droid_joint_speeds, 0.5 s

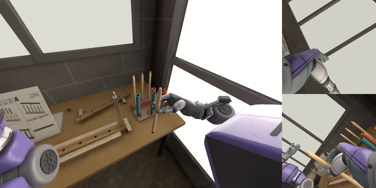R joints -14 44 32 133 131 -41 16, 341 -195 299, 3 100 0, 100 -3 0, 9, tips 15 34 124, 24 58 126, 6 59 125, -10 42 56. L joints 80 -2 3 129 4 -89 89, 563 156 589, 75 -65 9, -65 -76 0, 96, tips 15 12 123, 21 -106 124, 4 -106 125, -13 -107 122. Torso joints 426. Base. Head -27 40. Camera 164 -38 557, 68 -34 -65, -45 -89 0

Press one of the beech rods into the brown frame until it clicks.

[0.12, 0.09, -0.10, -0.07, 0.00, 0.05, 0.02, 1.00, 0.000, 0.000, 0.000, 0.000, 0.000, 0.000, 0.000, 0.000, 0.000, 0.000, 0.000, 0.000, 0.00, 0.00, 0.00, 0.00, 0.00, 0.00, 0.00, 0.00, 0.000, 0.000, 0.000, 0.000, 0.000, 0.000, 0.000, 0.000, 0.000, 0.000, 0.000, 0.000, 0.000, 0.000, 0.000, 0.000, 0.00, 0.00]
